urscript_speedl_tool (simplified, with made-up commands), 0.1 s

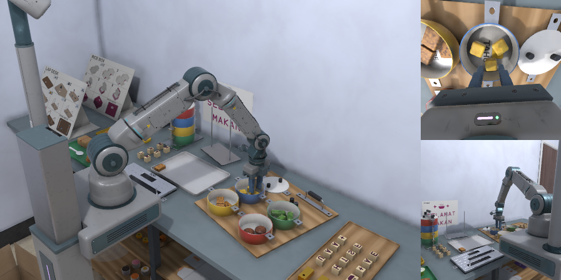R 188 1026 1508, 0 100 0, 72 0 69, 34. Base. Camera 1091, 0 47 88, 100 -1 0

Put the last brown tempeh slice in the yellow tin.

speedl(in_tool([0.136, -0.039, -0.120, -0.01, 0.00, 0.34]), a=5)
rq_move(175)
set_base([0.000, 0.000, 0.00])
